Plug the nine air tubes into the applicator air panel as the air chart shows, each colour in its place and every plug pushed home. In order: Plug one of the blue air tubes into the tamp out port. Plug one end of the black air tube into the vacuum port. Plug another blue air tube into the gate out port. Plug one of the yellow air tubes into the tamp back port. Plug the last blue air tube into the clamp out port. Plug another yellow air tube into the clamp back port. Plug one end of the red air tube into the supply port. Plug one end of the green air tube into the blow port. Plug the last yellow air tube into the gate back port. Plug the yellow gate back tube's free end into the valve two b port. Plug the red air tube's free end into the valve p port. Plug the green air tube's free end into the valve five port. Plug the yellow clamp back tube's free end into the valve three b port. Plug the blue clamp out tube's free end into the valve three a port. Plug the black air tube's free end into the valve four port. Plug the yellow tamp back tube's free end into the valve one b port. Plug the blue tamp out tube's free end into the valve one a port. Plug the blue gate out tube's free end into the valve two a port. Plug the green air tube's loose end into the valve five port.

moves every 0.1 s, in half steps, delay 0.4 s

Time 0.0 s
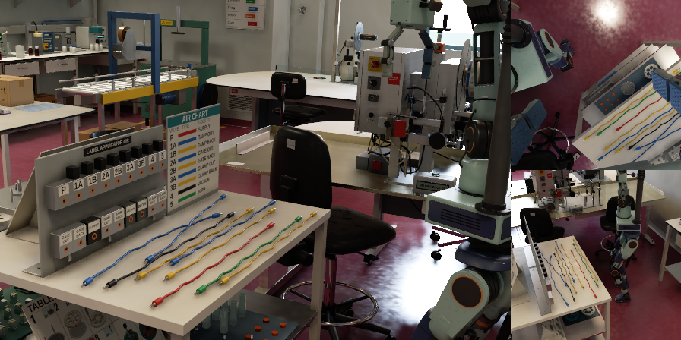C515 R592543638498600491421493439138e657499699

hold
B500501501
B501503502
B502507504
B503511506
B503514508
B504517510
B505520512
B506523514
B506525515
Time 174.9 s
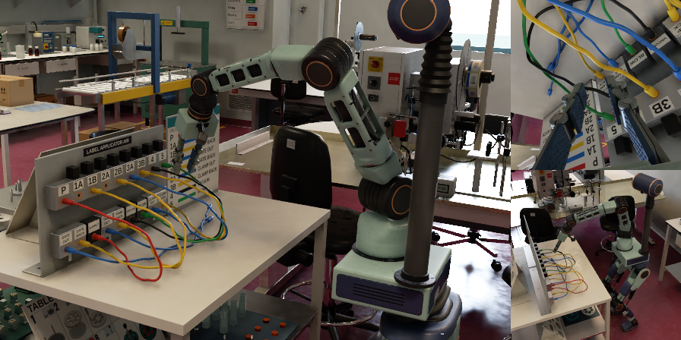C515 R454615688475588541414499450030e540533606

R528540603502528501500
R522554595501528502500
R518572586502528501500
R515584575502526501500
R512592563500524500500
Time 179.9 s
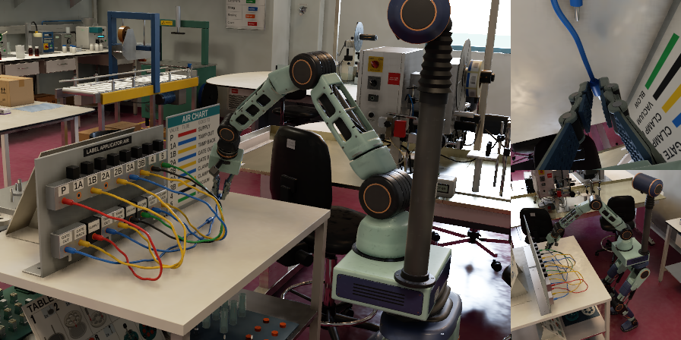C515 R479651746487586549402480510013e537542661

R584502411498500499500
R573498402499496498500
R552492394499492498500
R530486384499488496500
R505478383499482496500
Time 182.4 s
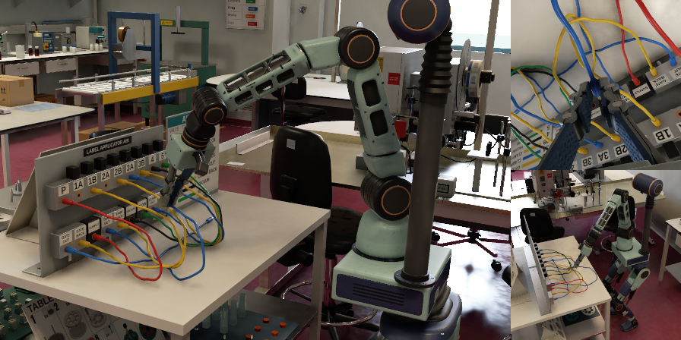C515 R447619629464588533427495432013e556524619

R409502508503478503500
R427516515503482503500
R445522520501486502500
R458522517502490501500
R478512513
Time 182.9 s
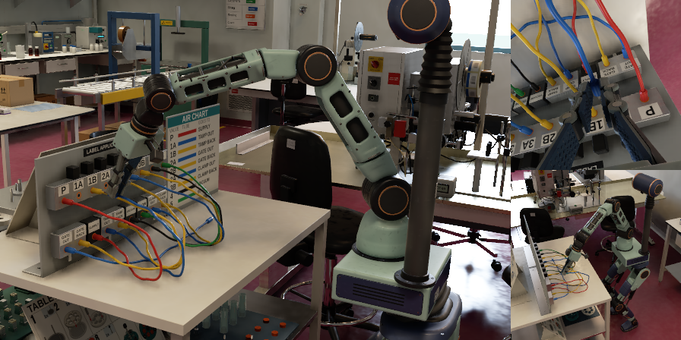C515 R417614626459588526445499416013e533535619

hold
R502498501499500502500
hold
hold
R494498500
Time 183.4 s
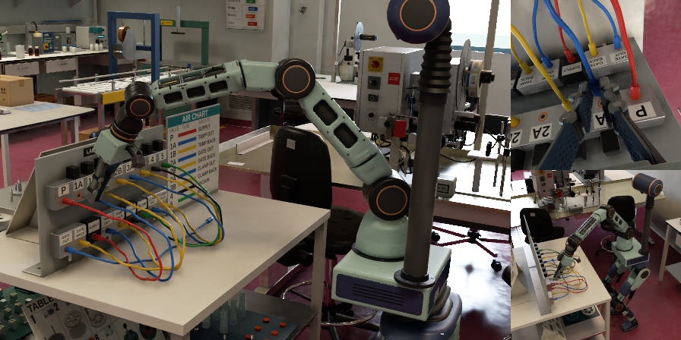C515 R405619630456587523453500412013e523543622

R487498503
R484500504
R484502506
R483500508
R478500511
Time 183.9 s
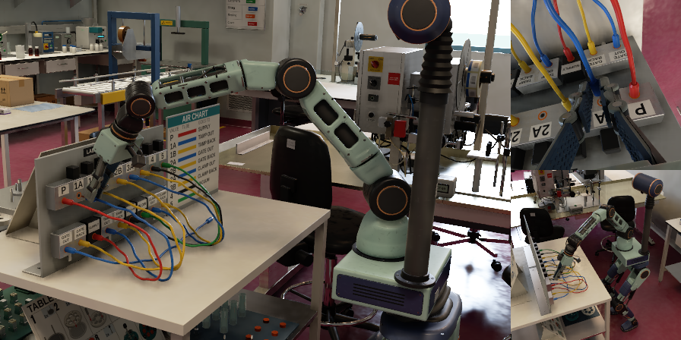C515 R404618631456587523453500411013e523543622

R476500512501500504500
R471500515502500507500
R471502515504498507500
R469502516504498509500
R473504513502500507500
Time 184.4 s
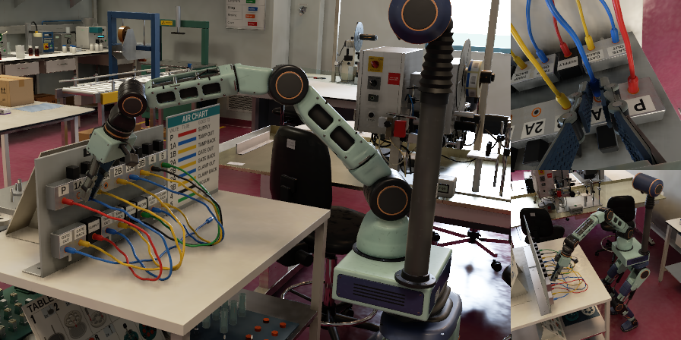C515 R401619632457587523453500412013e518547623

R483502508
R493502504499500502500
R500500500498500499500
R505500497
R507500496498500499500
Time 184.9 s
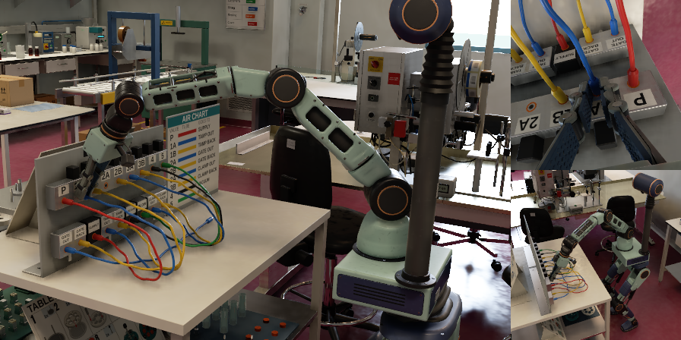C515 R398619634455586524453501412013e517548623

hold
hold
R502498501500500500500
hold
R502498499
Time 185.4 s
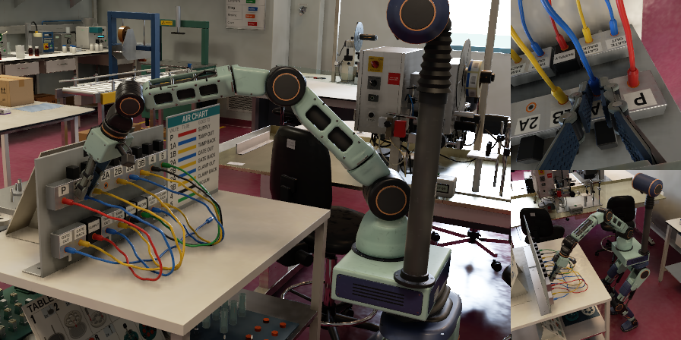C515 R398618634455586523454500411013e518547623

hold
R500500500
hold
hold
hold
R500500500500500500513
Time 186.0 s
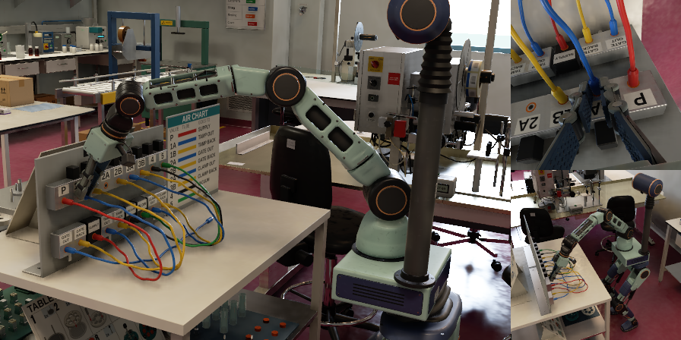C515 R398618634455586523454500411013e518547624

hold
hold
R500500500
R502496499500502500504
R516478494499506498500
R534462497499512498500
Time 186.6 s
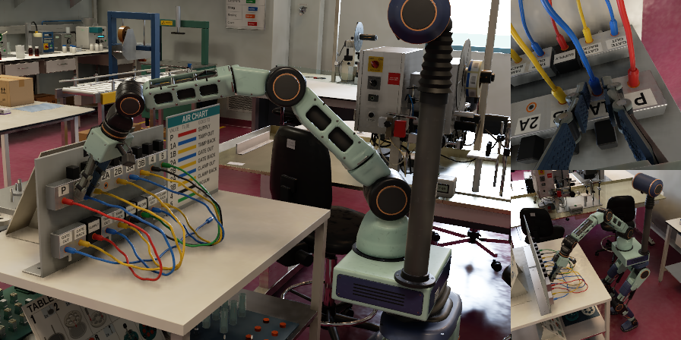C515 R398618634455586523454500411020e517548624

R559460527500522500500
R576472562500534500500
R583484583498538499500
R583496591499540498500
R580504593499540498500
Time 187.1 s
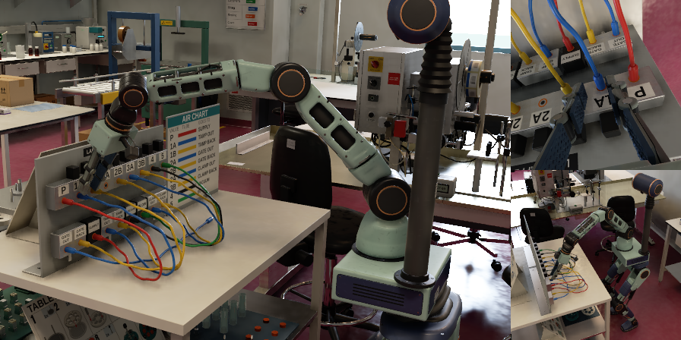C515 R403613634457587525448500414030e520545623

R577510596501542498500
R574516599501542498500
R571522598499540498500
R569526598499540498500
R570526600500542500500
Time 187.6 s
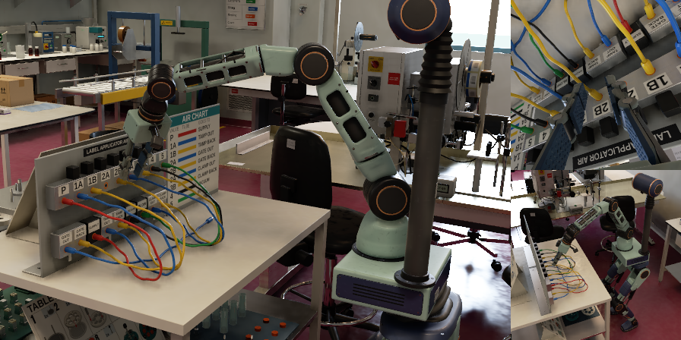C515 R426611657469587538421499438030e534534624

R568528600500540500500
R567532597501540498500
R565544595499542498500
R559558587498542499500
R553576579500542500500
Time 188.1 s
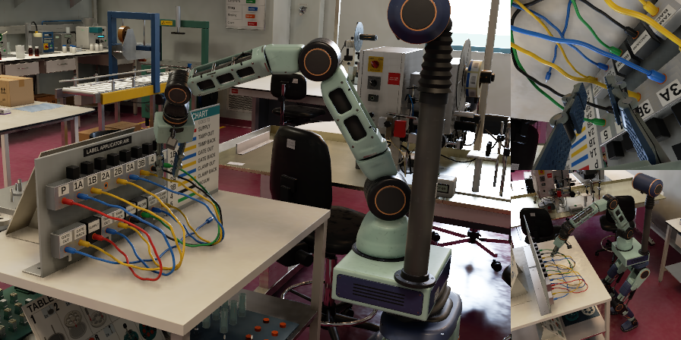C515 R445617683486588546404499472030e538532628

R544590568500540500500
R536600558500538500500
R529598547500536500500
R522580535502528501500
R515554523502518501500
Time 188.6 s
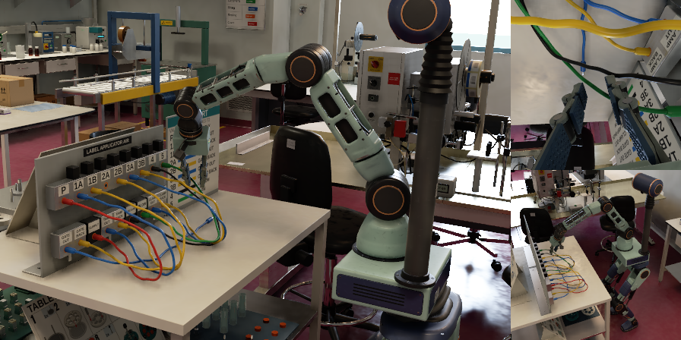C515 R461633707505588547401500511030e532536634

R508526510
R501508502
hold
hold
hold
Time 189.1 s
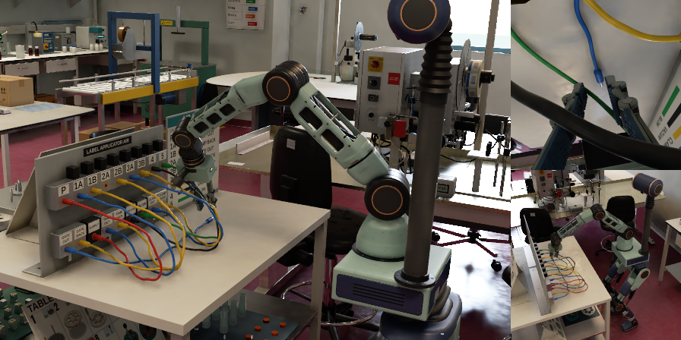C515 R468654717517588544407500536030e519548640

R499520510500502500500
R499538520500504500500
R501544521
R503534518500502500500
R508532515
R508532515e495512517
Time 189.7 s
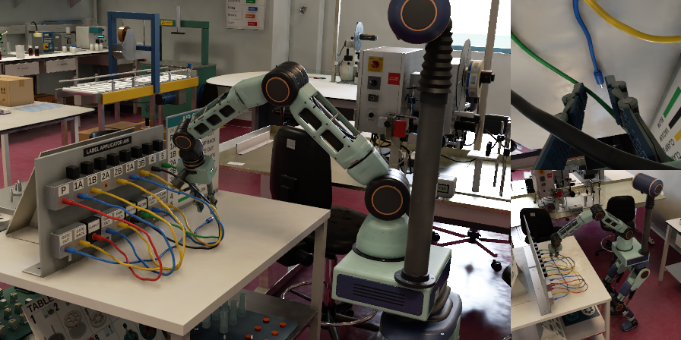C515 R468655717517588544407500537030e518549641

R509524511
R509516506500500500490
R505512504501500498490
R505510504499502498490
R507512504499502498490
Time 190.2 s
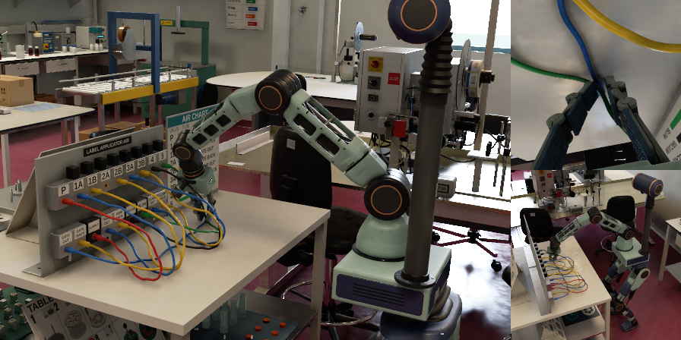C515 R468663721517588544407499538028e515554645

R510512503499502498490
R510514503499502498490
R508514502499502498490
R508512502499502498490
R508512502499502498490
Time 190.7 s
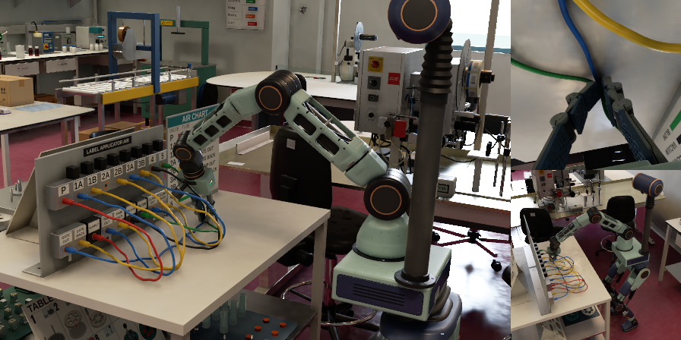C515 R468664722517588544407499538019e515554645

hold
hold
R508512502498502499511
R508508500
R504492493
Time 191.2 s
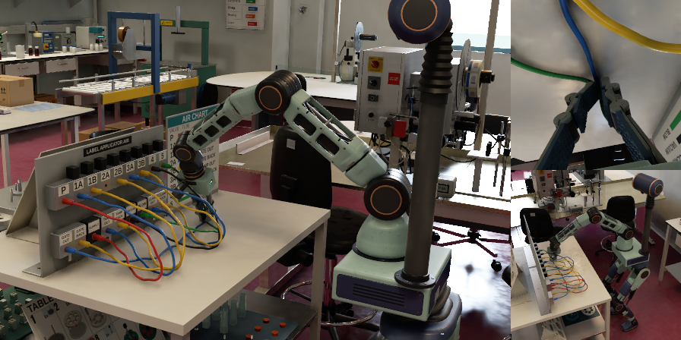C515 R468664722517588544407499538015e515554645

R498472483
R494456478
R490452476501500498497
R492470485
R495490495
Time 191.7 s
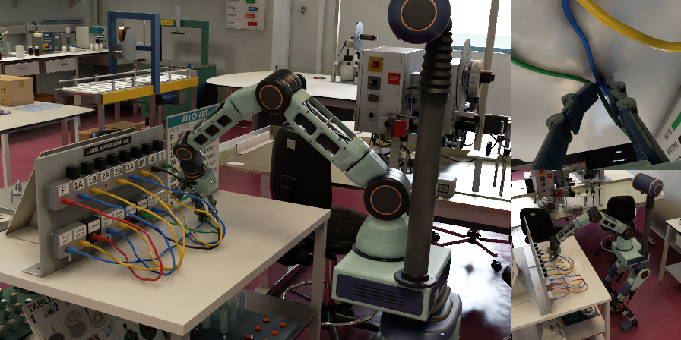C515 R468664722517588544408499538027e516553645

hold
hold
hold
hold
hold
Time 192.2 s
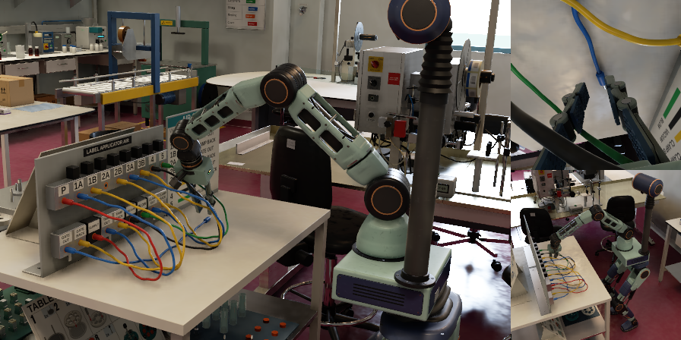C515 R467655717518588544407500538028e518550642

hold
hold
R497516512500496500500
R494530521500494500500
R499536520500496500500
R502532515500498500500
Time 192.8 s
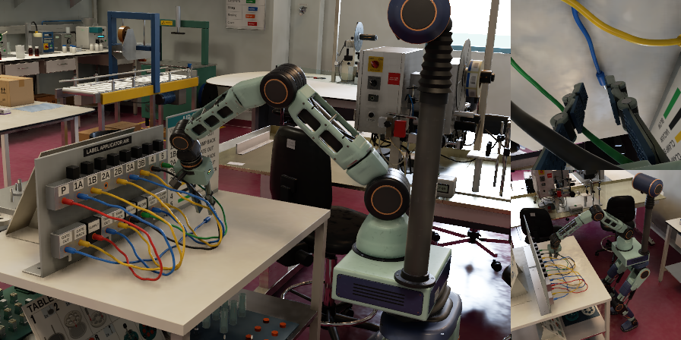C515 R467655717518588544407500538029e518550642

R504530516
R505528514
R502518507
hold
R499504502
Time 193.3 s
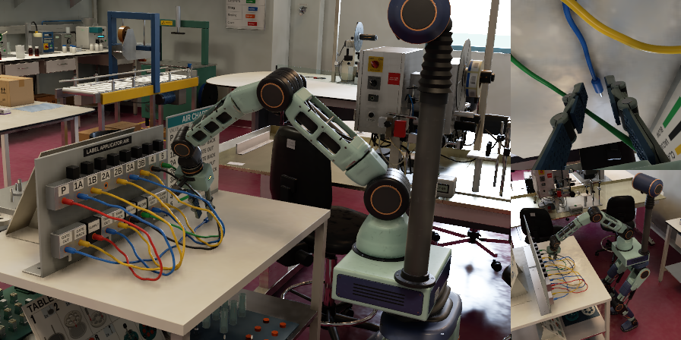C515 R466661721516588544406499535029e516553645

R499504502501500498471
hold
hold
hold
hold
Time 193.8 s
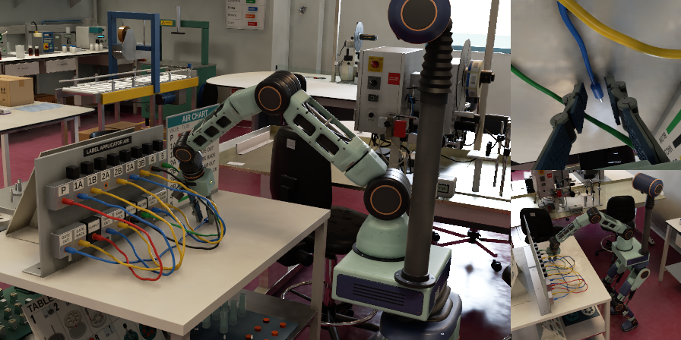C515 R467664722516588544406499535029e515555646

hold
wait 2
R499476498
R503450490
R522436467
R544442439
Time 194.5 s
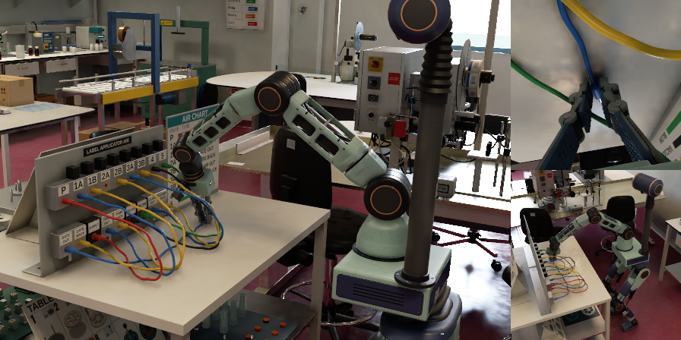C515 R467665723516588544406500535013e515555646

R560466417
R571490406498500499500
R577502401
R577504399
R574504396499498498500
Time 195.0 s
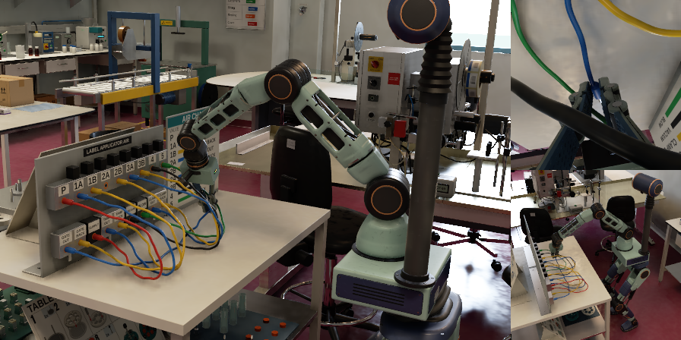C515 R472653716516588545406499534013e522545640

R563496391499494498500
R550486385499488498500
R539480380497482495500
R511468383499472498500
R481456387499466498500
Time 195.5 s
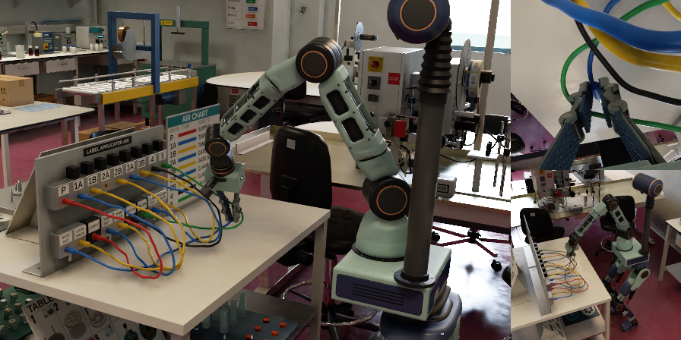C515 R490651689514588546405498532013e539531625

R459450391499462498500
R446446402500458500500
R430444414500454500500
R414442429500450500500
R399442452500448500500
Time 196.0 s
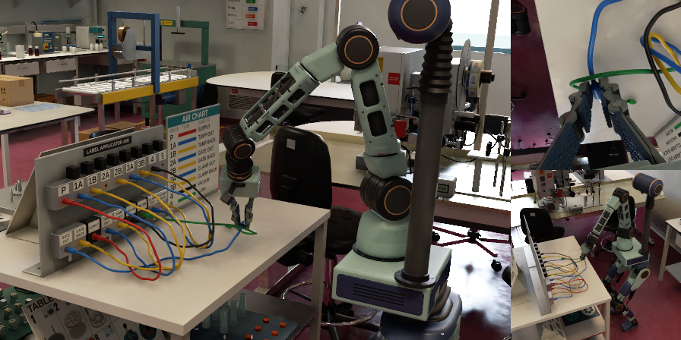C515 R495643658504588548400499510013e558523619

R391446474500448500500
R389452503500452500500
R384456522499454502500
R383460534501454502500
R386464539501456502500
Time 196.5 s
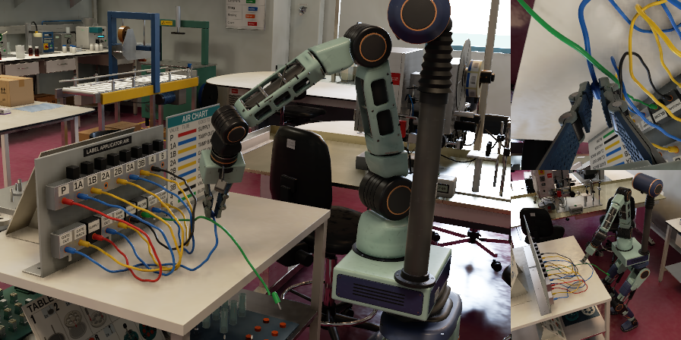C515 R474628637484587546406500467013e561523617

R389472540501460502500
R393482541501462502500
R409498537501466502500
R429512532501472504500
R445520528501478504500
